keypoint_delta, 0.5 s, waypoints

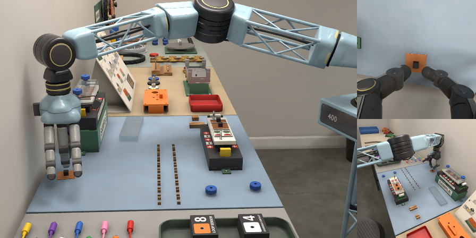R -294 502 1060, 1 100 0, 22 0 -98, 17, tips 0 -21 176, 30 124 157, 0 19 178, -30 125 157. Camera 558, 0 35 94, 100 0 0

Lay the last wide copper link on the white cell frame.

R498507500497500496493501504t500500500i500500500m500500500
